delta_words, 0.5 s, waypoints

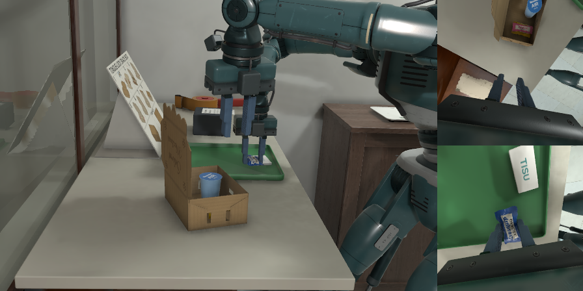R 111 428 1273, 0 100 -1, 99 0 13, 32. L 40 224 834, -2 99 14, 93 -4 36, 27. Base. Camera 471, 1 29 96, 100 -4 0

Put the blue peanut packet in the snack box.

R left 1 up 68 near 4 ccw 40 close 1 L right 0 B500500500
